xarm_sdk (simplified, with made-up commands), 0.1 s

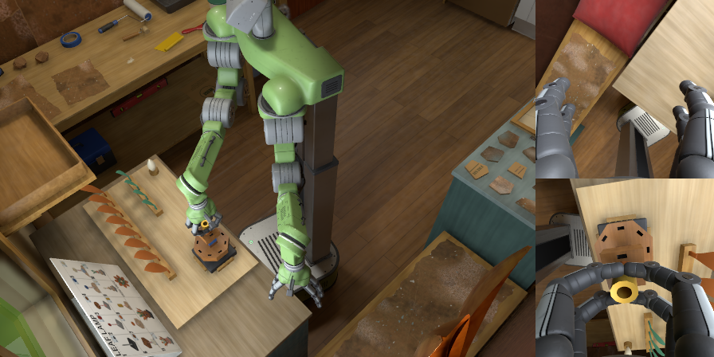R 384 185 201, 0 0 -100, 99 14 0, 0, tips 19 -7 130, 18 5 131, -18 8 130, -18 -6 131. L 236 535 189, 8 18 -98, 77 -64 -5, 126, tips 18 74 147, 18 -74 147, -18 -74 147, -18 74 147. Base. Camera 502 1039 1540, -23 -56 -80, -88 46 -6
right.set_servo_cartesian([384.1, 184.7, 201.1, 180.0, 0.3, 98.1])
right.set_gripper_position(0)
right.move_thumb(19.0, -7.0, 129.5)
right.move_index(18.4, 5.5, 130.5)
right.move_middle(-18.4, 7.6, 130.4)
right.move_ring(-18.4, -6.5, 130.6)
left.set_servo_cartesian([236.5, 535.3, 188.8, -176.8, -11.3, 49.6])
left.set_gripper_position(850)
left.move_thumb(18.4, 74.0, 146.6)
left.move_index(18.4, -74.1, 146.5)
left.move_middle(-18.4, -74.1, 146.5)
left.move_ring(-18.4, 74.1, 146.5)
base.move(0.0, 0.0, 0.0)

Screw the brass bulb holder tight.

right.set_servo_cartesian([383.6, 184.4, 201.4, 180.0, 0.3, 70.4])
right.move_thumb(18.0, -3.0, 127.5)
right.move_index(18.4, -1.7, 125.3)
right.move_middle(-18.4, -0.7, 125.7)
right.move_ring(-18.4, 1.8, 125.8)
left.set_servo_cartesian([236.4, 535.2, 188.9, -176.9, -11.3, 49.6])
